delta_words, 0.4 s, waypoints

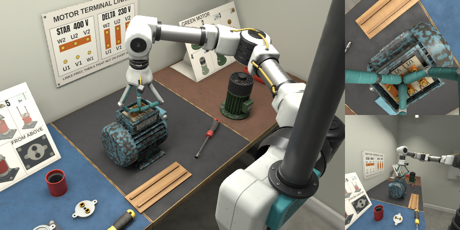R -76 758 889, 0 100 1, -93 0 38, 5, tips 0 -8 166, 7 4 167, -9 5 168. Base. Camera 947, 3 65 76, 100 -5 0

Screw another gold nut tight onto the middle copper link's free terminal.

R right 1 away 1 cw 60 close 5t500506497i493496495m509495495
